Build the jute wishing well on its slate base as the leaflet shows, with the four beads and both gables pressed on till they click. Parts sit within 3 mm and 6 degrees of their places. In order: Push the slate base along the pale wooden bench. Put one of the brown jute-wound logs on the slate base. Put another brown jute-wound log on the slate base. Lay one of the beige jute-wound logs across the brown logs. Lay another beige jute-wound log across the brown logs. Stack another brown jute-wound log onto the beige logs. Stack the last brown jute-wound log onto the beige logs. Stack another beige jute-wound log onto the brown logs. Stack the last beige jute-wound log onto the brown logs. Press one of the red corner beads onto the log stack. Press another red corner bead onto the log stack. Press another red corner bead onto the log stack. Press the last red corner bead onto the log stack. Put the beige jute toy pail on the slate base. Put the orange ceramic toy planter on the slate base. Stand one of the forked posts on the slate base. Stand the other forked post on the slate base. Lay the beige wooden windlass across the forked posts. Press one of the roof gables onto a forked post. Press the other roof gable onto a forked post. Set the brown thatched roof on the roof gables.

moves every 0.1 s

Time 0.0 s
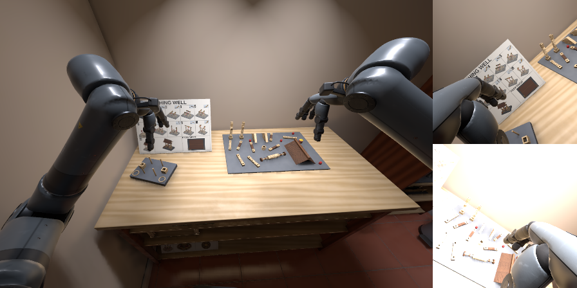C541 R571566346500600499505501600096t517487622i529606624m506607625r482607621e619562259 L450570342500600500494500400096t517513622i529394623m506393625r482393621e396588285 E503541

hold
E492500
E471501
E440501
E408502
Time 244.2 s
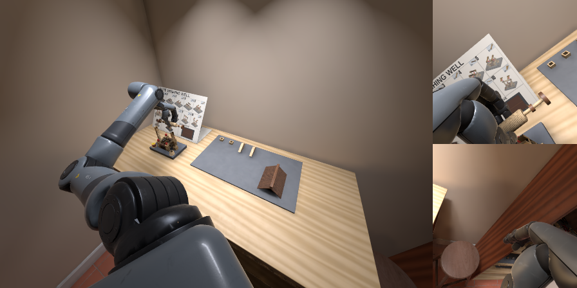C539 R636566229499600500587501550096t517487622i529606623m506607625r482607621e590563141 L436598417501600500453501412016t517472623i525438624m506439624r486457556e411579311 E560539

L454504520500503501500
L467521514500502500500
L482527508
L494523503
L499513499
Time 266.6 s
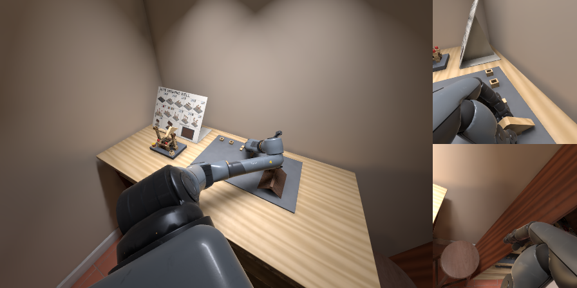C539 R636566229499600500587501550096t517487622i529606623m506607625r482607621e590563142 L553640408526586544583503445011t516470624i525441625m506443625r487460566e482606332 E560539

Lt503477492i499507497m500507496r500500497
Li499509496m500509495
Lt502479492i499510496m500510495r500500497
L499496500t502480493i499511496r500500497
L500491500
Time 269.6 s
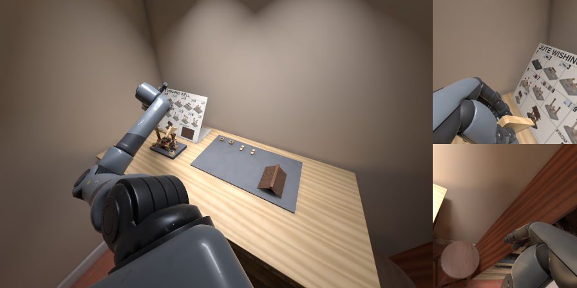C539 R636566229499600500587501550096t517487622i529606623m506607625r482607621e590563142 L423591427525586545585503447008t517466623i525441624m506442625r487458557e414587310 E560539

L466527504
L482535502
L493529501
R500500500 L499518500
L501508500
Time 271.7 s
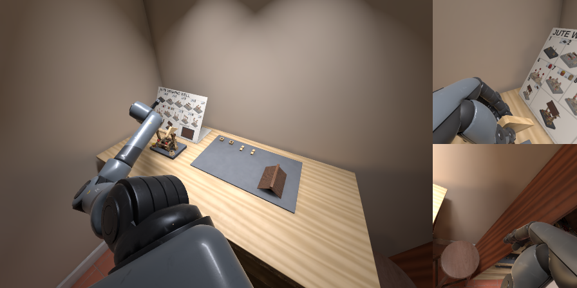C539 R636566229499600500587501550096t517487622i529606623m506607625r482607621e590563142 L410608429524585547584505446008t517466623i525441624m506442625r487458557e415593305 E560539

L500505499
L500505500
L500503501
hold
R500500500 L500498500
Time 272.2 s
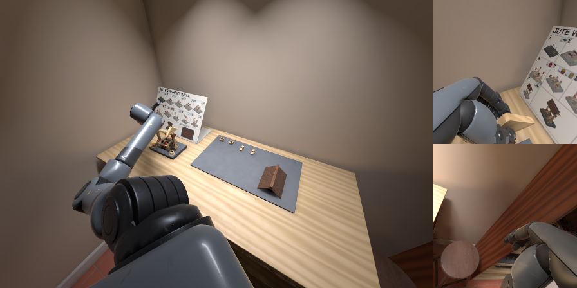C539 R636567229499600500587501550096t517487622i529606623m506607625r482607621e590563142 L410610429524585547584505446008t517466623i525441624m506442625r487458557e415594305 E560539

L500495500
L500493500
L500493500
hold
hold
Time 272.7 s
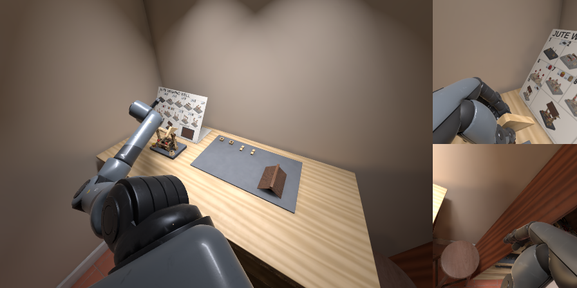C539 R636567229499600500587501550096t517487622i529606623m506607625r482607621e590563142 L410607429524585547584505446008t516466623i525441624m506442625r487458557e415593305 E560539

hold
L500503500
L500505499
L500504499
hold
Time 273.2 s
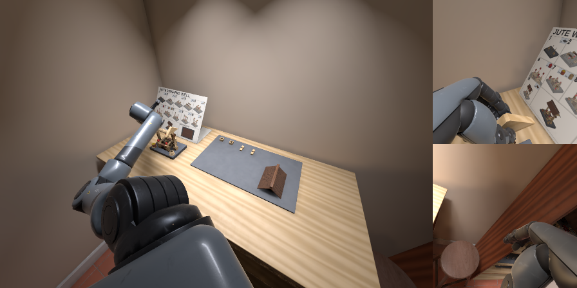C539 R636566229499600500587501550096t517487622i529606623m506607625r482607621e590563141 L410609429524585547584505446008t516466623i525441624m506442625r487458557e415593305 E560539

hold
Lt501484495i499507498m500507497r500499499
Lt500495498i500503499m500502499r500499500
Lt500501500i500499500m500499500r500501500
Lt500501500i500499500m500499500r500501501
Lt500501500i500498500m500498500
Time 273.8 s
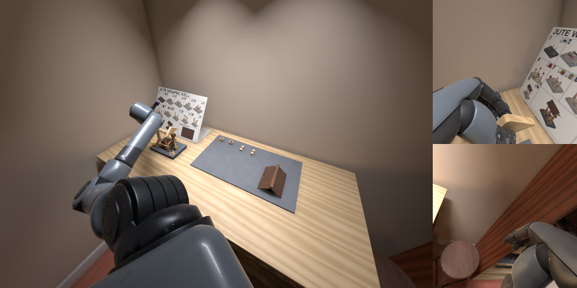C539 R636566229499600500587501550096t517487622i529606623m506607625r482607621e590563141 L410609429524585547584505446012t516469623i525439625m506440625r487458557e415593305 E560539

Lt500502500i500497500m500498500
Lt501505500i501494500m500493500r500500501
Lt501505500r500501505
Lt501503500r500502506
Lt500501500r500501506
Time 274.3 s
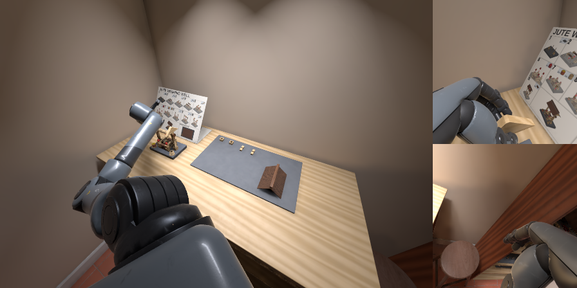C539 R636566229499600500587501550096t517487622i529606623m506607625r482607621e590563141 L410609429524585547584505446024t517473623i525434625m506433625r487460561e415593305 E560539

Lr500500505
hold
hold
L500493500
L500486500
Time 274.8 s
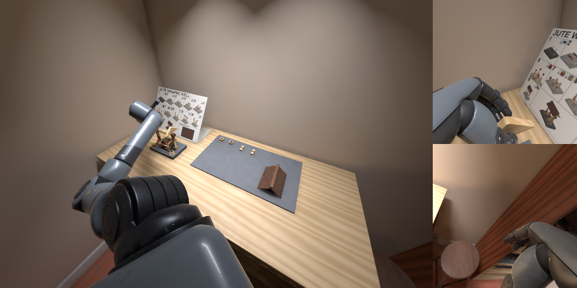C539 R636566229499600500587501550096t517487622i529606623m506607625r482607621e590563141 L410607429524585547584505446024t517474623i525433625m506433625r487460566e415593305 E560539

L500481500
L501479500
L505471498500503500500e494488503
L511466495500507502500e491485500
L525473488499516504500
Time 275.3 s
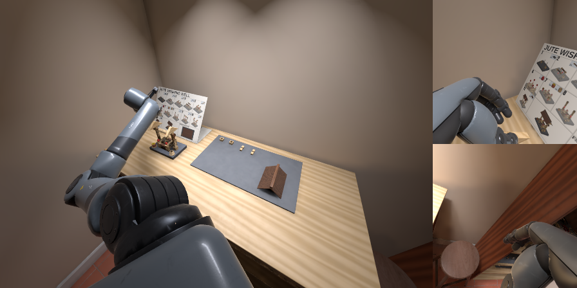C539 R636566229499600500587501550096t517487622i529606623m506607625r482607621e590563141 L414592427526586545580507440024t517474623i525433625m506433625r487459566e412588306 E560539

L538487483498524505500
L545500481498527506500
L548507480498528506500
L550510480498529505500e494498487
L551511480497530505500e494495490
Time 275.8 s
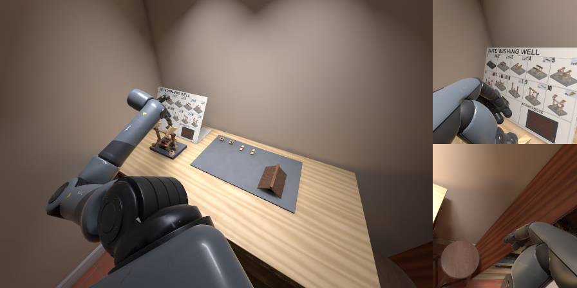C539 R636566229499600500587501550096t517487622i529606623m506607625r482607621e590563141 L436593417534590528544511411024t517474623i525433625m506433625r487459566e409587299 E560539

L553511479497530505500e496495495
L552511479498529504500e497496498
L553511480498529504500
L553512480498529505500
L553511479498529505500
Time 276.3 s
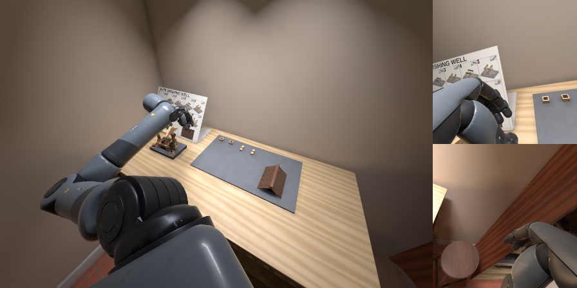C539 R636566229499600500587501550096t517487622i529606623m506607625r482607621e590563142 L467600403533594504485509402024t517474623i525433625m506433625r487459566e408584300 E560539

L553511478499529505500
L553511478500529504500
L554511478501529504500
L554511478501529504500
L553511478502529503500e510493524
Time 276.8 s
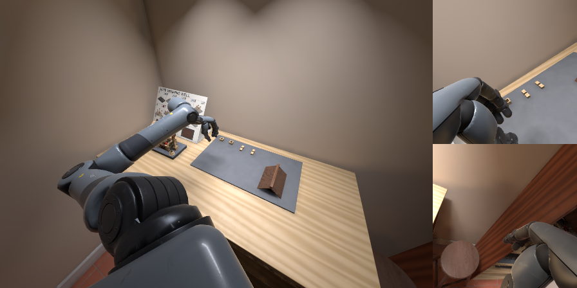C539 R636566229499600500587501550096t517487622i529606623m506607625r482607621e590563142 L496606390522597490436507424024t517474623i525433625m506433625r487459566e411582309 E560539

L553511477503529503500
L553511476504529503500
L553510477504529502500
L553510477505529501500
L553511477505528501500
